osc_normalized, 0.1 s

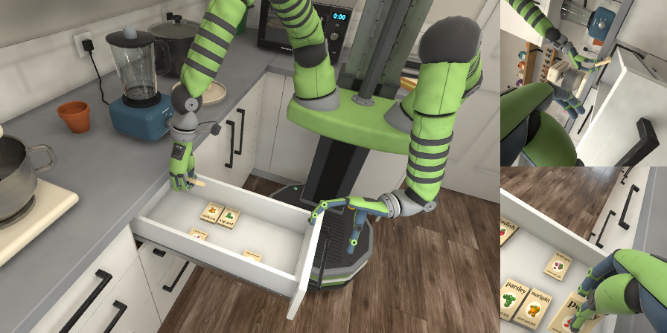R 563 -433 164, -37 0 -93, 93 -5 -37, 10, tips 15 31 147, 23 56 143, 6 56 143. L 568 -4 136, 62 -38 -68, 0 87 -49, 118, tips 15 28 141, 23 -111 144, 6 -110 144. Camera 1079 -102 747, -72 -22 -65, -36 93 8

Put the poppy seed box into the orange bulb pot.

[0.040, -0.041, 0.078, -0.047, -0.031, -0.088, 1.00, 0.000, 0.000, 0.000, 0.000, 0.000, 0.000, 0.000, 0.000, 0.000, -0.020, 0.026, -0.002, -0.051, 0.033, 0.009, -1.00, 0.000, 0.000, 0.000, 0.000, 0.000, 0.000, 0.000, 0.000, 0.000]
